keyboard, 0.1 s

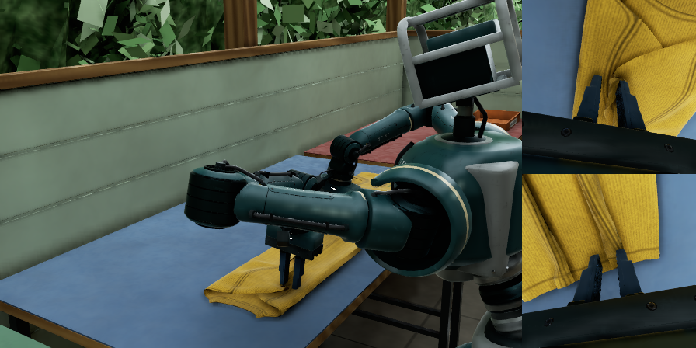R 172 546 1446, -16 98 10, -82 -19 54, 20. L 50 543 1106, -9 99 7, -83 -11 54, 20. Base. Camera 1354, -1 27 96, 100 2 0

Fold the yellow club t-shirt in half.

R> d3 s2 k1 l1 L> d3 s2
